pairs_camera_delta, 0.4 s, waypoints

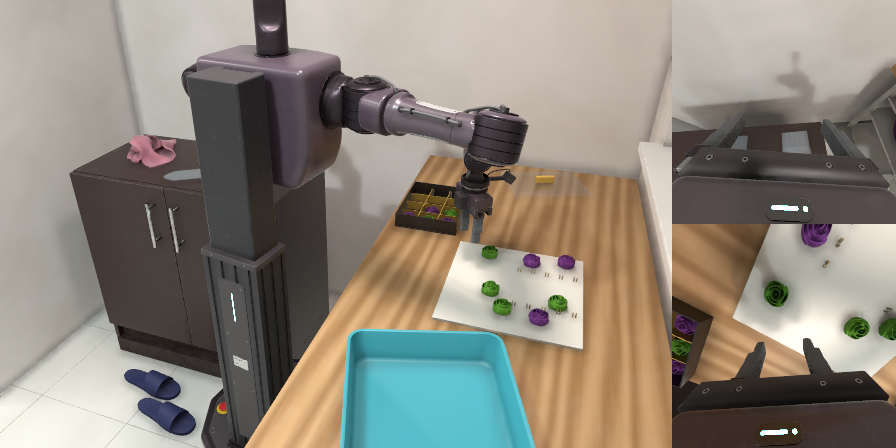R 341 20 1429, 2 87 49, 24 47 -85, 54. L -163 -399 1931, 24 23 94, 88 35 -31, 110. Base. Camera 809, -2 -88 -48

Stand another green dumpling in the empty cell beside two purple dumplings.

R: position x=+25 y=+71 z=-108 rotation rx=-0.4 ry=+4.1 rz=+2.5 | L: position x=+0 y=+0 z=+1 | base forward=+0 left=+0 turn_left=+0.0
